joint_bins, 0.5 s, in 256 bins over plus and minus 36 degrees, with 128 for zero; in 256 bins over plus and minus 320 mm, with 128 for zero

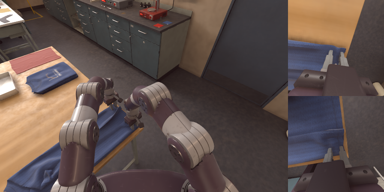R joints -33 51 17 80 0 33 -11, 443 64 817, 0 0 -100, 70 -71 0, 24. L joints 3 66 9 57 0 48 42, 594 217 817, 1 0 -100, 71 -71 1, 23. Torso joints 697. Base. Head 0 48. Camera 20 1 1571, 67 0 -74, 0 -100 0

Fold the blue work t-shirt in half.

128 128 128 128 127 128 129 41 127 126 129 130 126 125 130 42 128 128 128 128 128 128
